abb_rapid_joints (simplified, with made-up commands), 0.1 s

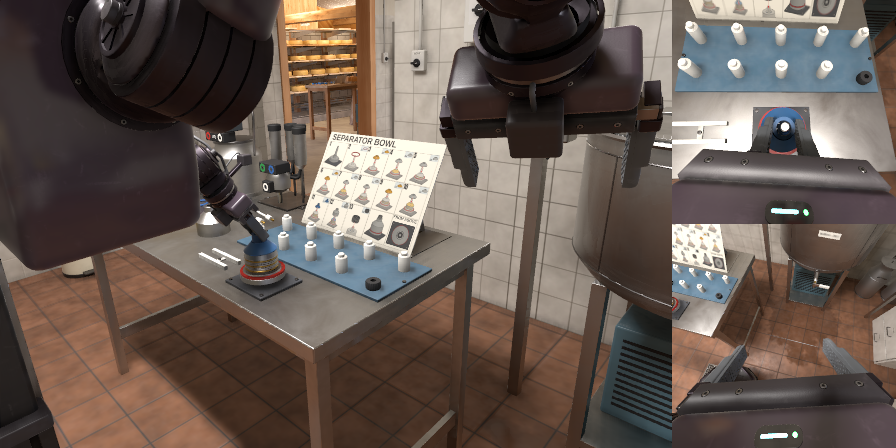R joints 153 2 79 143 84 28 -73, 272 -420 1154, 66 15 -73, 30 -95 8, 110. L joints 13 73 -39 127 -41 -43 -77, 448 253 885, 56 -6 -83, -10 -99 0, 30. Torso joints 757. Base. Camera -118 -564 1250, 66 67 -34, 70 -71 -4
T_ROB_R: MoveAbsJ [153.4,1.8,78.8,142.7,83.7,27.9,-72.7], v10, fine, tool0;
T_ROB_R: g_MoveTo 110.0;
T_ROB_L: MoveAbsJ [13.0,73.0,-38.9,126.8,-40.9,-43.1,-77.4], v10, fine, tool0;
T_ROB_L: g_MoveTo 29.9;
Set_torso [756.9];
Set_base [0.0,0.0,0.0];

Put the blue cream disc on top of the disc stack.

T_ROB_L: MoveAbsJ [12.3,72.8,-39.5,126.0,-39.0,-43.2,-79.0], v50, fine, tool0;
T_ROB_L: g_MoveTo 47.9;
Set_base [0.1,0.0,0.0];
